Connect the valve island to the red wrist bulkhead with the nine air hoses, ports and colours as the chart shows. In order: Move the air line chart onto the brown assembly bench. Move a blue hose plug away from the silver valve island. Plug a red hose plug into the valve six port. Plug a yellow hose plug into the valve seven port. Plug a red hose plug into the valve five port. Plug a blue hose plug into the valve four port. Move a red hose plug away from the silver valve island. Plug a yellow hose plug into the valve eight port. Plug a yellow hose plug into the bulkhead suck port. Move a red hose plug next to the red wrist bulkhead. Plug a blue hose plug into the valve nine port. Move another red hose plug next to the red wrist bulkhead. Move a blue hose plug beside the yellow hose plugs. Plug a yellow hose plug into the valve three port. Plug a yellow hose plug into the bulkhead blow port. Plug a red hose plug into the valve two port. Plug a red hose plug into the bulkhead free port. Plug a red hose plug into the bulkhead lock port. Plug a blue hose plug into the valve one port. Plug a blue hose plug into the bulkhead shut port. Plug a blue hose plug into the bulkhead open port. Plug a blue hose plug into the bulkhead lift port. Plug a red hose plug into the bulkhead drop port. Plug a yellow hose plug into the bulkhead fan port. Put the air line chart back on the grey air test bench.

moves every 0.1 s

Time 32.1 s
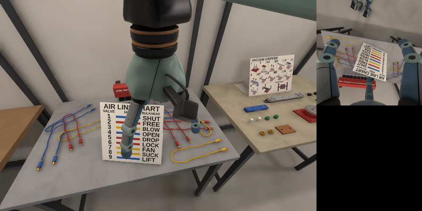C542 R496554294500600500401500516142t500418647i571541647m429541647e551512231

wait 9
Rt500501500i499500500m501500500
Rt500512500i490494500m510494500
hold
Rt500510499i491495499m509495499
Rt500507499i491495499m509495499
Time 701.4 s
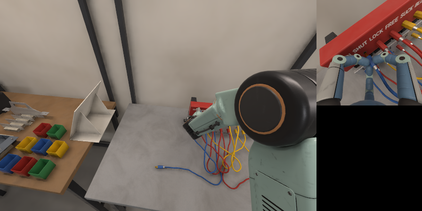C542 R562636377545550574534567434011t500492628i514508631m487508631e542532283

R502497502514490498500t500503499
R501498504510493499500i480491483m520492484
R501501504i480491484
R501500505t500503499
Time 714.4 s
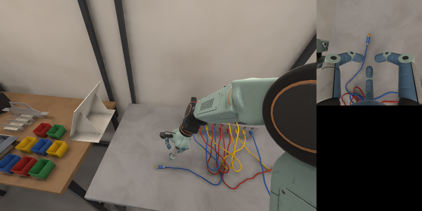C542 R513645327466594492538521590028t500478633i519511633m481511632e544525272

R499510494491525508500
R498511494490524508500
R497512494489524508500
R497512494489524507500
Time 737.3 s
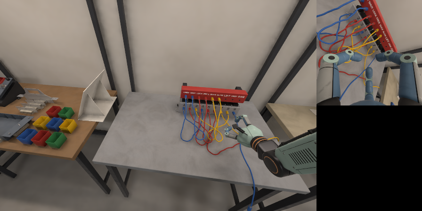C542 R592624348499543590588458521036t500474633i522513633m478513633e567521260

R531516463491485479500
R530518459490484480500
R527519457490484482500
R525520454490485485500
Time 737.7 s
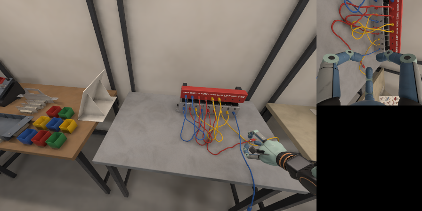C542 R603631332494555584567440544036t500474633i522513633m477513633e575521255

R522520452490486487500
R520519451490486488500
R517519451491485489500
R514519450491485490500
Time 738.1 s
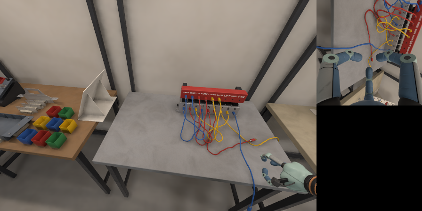C542 R612640310488567573542437565036t500474633i522513633m477513633e582521249

R512519449491485491500
R510519449491485492500
R507519450491485493500
R504521450492482494500
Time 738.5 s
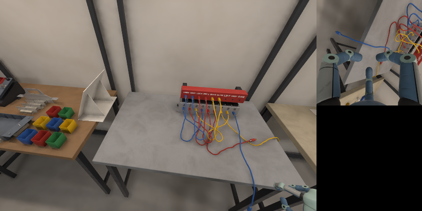C542 R617649284482579559514443581036t500474633i522513633m477513633e589523243

R503525452494480494500
R502533467497481494500
R500542482500484494500
R499546494500492497500
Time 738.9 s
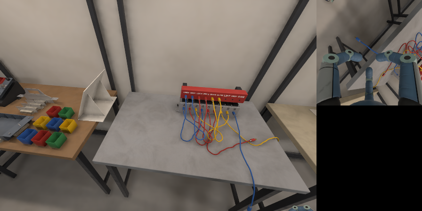C542 R617664268474583550485446583036t500474633i522513633m477513633e603531240

R499544501
R498534503498501500500
R497522502498502500500
R498511501
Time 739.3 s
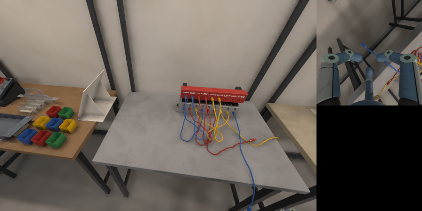C542 R616679269473584548485447584036t500474633i522513633m477513633e615542243

R499503500500501500500
hold
R500500500
hold
hold
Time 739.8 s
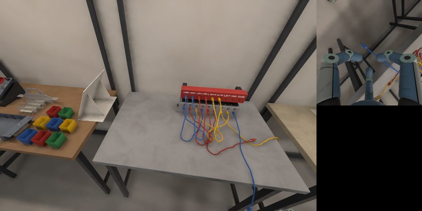C542 R616680269474584548486447584036t500474633i522513633m477513633e615543243

R501512506500499500500t500501500m501500500
R502524511500498500500
R502529514500497500500
R502529513500497499500
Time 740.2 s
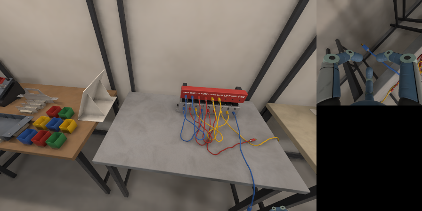C542 R617690274472583547483447583035t500475633i522513633m478513633e621551248

R501528513501497499500
R501528513501498500500
R502528513500498500500
R502526512500498499500
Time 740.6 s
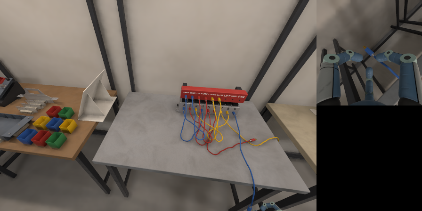C542 R617701279470583547480447582035t500475633i522513633m478513633e626563254

R501515507500499499500
R500504502
R500500500
hold
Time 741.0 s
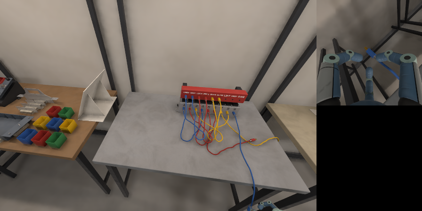C542 R618705280470583546479447582035t500475633i522513633m478513633e627567257

hold
R497506505498499500500
R494511510496499499500
R493513512496499499500
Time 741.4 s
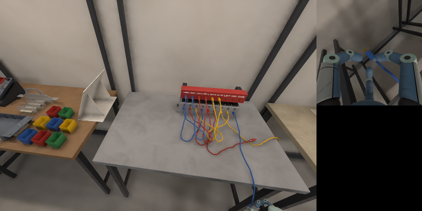C542 R616708283470585543477450584035t500475633i522513633m478513633e626568260

R492513512496499499500
R494512508497500499500
R497508505
R499504502
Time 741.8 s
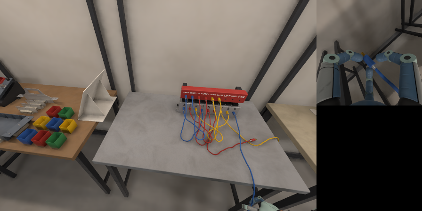C542 R614713286471587540477453585035t500475633i522513633m478513633e625572266

hold
hold
Rt500506500i495497500m504497500
Rt500510500
Rt500504500m504497500
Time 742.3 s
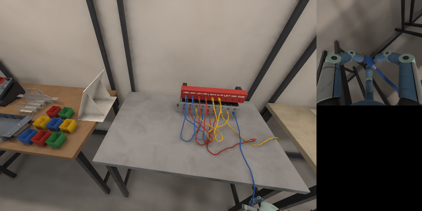C542 R614713286471587540477453585027t500480633i519511633m481511633e625572266

Rt500503500i495497500m505498500
R500499500t500502500i495497500m505498500
Rm504498500
Rt500502498i495497497m505497497
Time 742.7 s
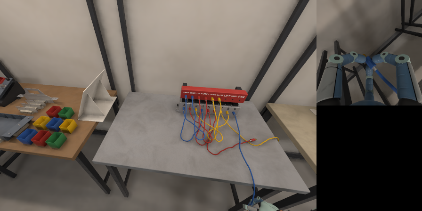C542 R614713286471587540477453585018t500483633i515508633m485509633e625572266

Rt500509493i487493490m512493490
Rt500512490i483490485m517490486
Rt500510493i487493490m513493491
Rt500508495i490495494m511495494
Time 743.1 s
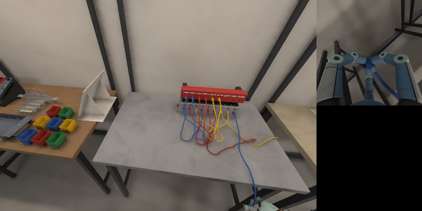C542 R614713286471587540477453585013t500484632i512506630m487506630e625572266

Rt500507495i491496495m509496495
Rt500506495i492497496m508497496
Rt500506496i493497497m507497497
Rt500505496i494498497m506498497
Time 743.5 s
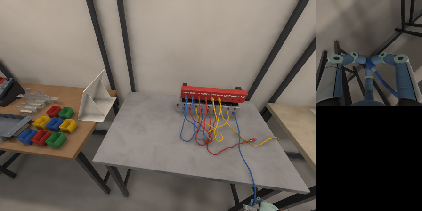C542 R614713286471587540477453585014t500484632i512506631m487507631e625572266

Rm506498497
Ri495498497m506498497
Rt500503498i496498498m504498498
R500500499500502500500t500501499i498499499m501499499
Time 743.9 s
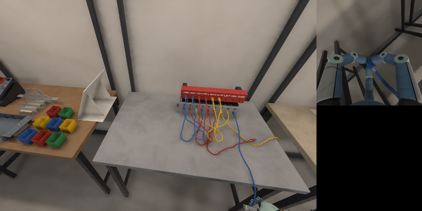C542 R614713286471587540477453585015t500484632i513507631m487507631e625572266

R500500499501504500500t500499500i501500500m499500500
Rt500497500i502501500m498501500
Rt500496500i503502500m497502500
R501500498
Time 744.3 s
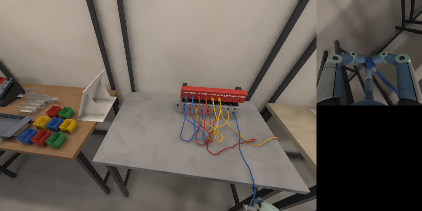C542 R614713286472587542480452585020t500481632i515508632m484508631e625572265

R502500496i502502500
R502500497
Ri502501501m499501501
Ri501501501
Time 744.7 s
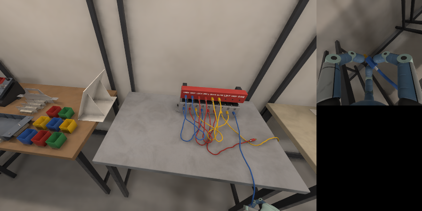C542 R615713285472587542480452585024t500479632i517509632m483509632e626572264

Rm499501501
hold
hold
hold
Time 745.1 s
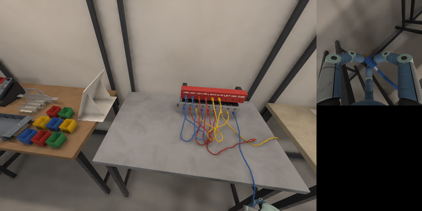C542 R615713285472587542480452585025t500479632i518510633m482510632e626572264

hold
hold
hold
R501498500
R502496500
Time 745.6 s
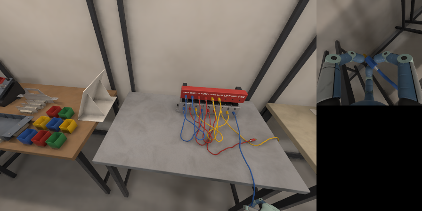C542 R615712285472587542480452585025t500479632i518510633m482510632e626572264

R501497500
hold
hold
hold
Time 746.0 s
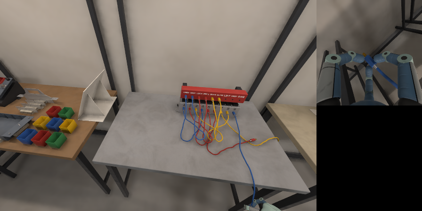C542 R615712285472587542480452585025t500479632i518510633m482510632e626571264

Rt500505501i495498500m504498500
hold
Rt500505500i496498500m505498500
Rt500501498i498498498m503499498
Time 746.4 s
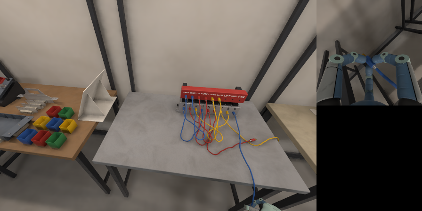C542 R615712285472587542480452585018t500484633i514509633m485508633e626571264

Rt500503497i494496495m507497495
Rt500505496i490494492m510495493
Rt500506497i490495493
Ri489495493m510496493
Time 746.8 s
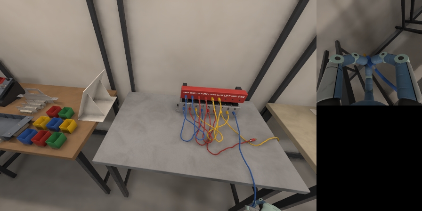C542 R615712285472587542480452585013t500487630i513506631m486507631e626571264

Rt500503499i490496494m509496494
Rt500502499i491497495m509497495
Rt500501499i492498495m508498495
Ri493498496m507498496
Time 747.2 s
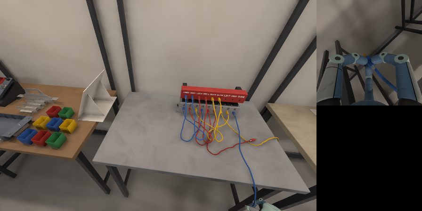C542 R615712285472587542480452585013t500487630i513506631m486507631e626571264

Rt500501500i493499496
Rt500500501m506499496
hold
hold
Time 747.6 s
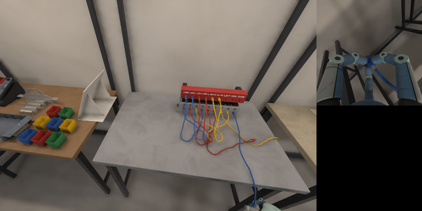C542 R615712285472587542480452585013t500487630i513507631m486507631e626571264

Ri494499497
Rm507499497
hold
hold
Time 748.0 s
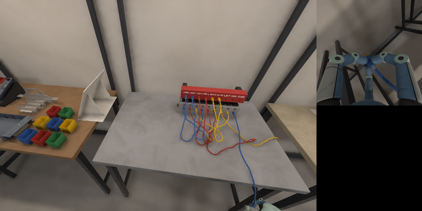C542 R615712285472587542480452585013t500486631i513507632m486507631e626571264

hold
hold
hold
Rm506500497
R500498499t500501499i492499495m508499495
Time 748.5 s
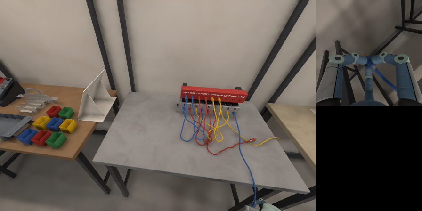C542 R615712285472587542480452585013t500486631i513507632m486507631e626571264

R501489497499498498500t500504497i488496492m512496492
R502478495498495495500t500506496i486495490m514495490
R504466492496491492500
R508455490495488489500
